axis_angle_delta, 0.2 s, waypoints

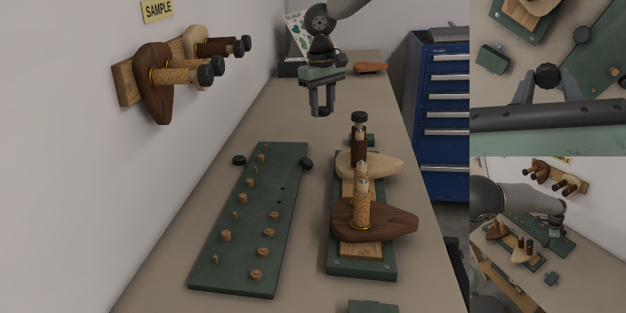R 490 -234 139, -3 -3 -100, 77 63 -4, 37. Base. Camera 430 763 482, 27 -87 -42, -96 -26 -9

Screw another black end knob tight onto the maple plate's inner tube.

position: -2.0 4.0 2.5; rotation: 0.09 0.15 0.98 4.1; gripper: 2.7
base: 0.0 0.0 0.0
